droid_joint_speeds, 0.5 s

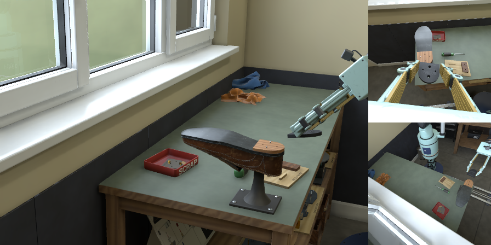R joints -68 44 109 -65 48 -29, 520 606 1030, 64 -23 -74, -45 -89 -10, 74. Torso joints 213. Base. Camera 691 1876 1429, 12 -94 -31, -99 -13 2

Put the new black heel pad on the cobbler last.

[-0.04, 0.16, 0.01, -0.40, 0.19, 0.04, 0.64, 0.000, 0.000, 0.000, 0.000]
